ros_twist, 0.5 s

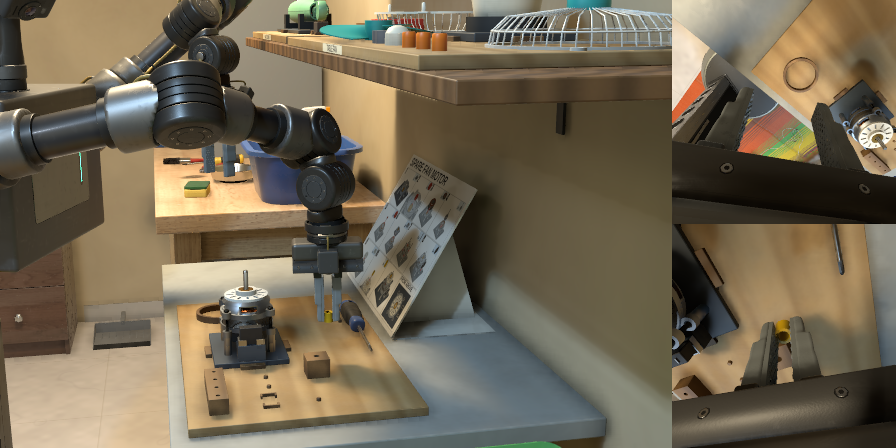R 606 -78 93, 1 0 -100, 98 19 1, 13. L 361 182 282, 1 0 -100, 76 -65 0, 55. Base. Camera 822 -1457 558, -14 96 -22, 99 14 -1

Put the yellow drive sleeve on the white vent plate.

right_twist: {linear: {x: -0.194, y: 0.029, z: 0.135}, angular: {x: 0.00, y: 0.00, z: 0.02}}
right_gripper: {position: 0.000}
left_twist: {linear: {x: 0.000, y: 0.000, z: 0.000}, angular: {x: 0.00, y: 0.00, z: 0.00}}
left_gripper: {position: 0.055}
cmd_vel: {linear: {x: 0.000, y: 0.000}, angular: {z: 0.000}}
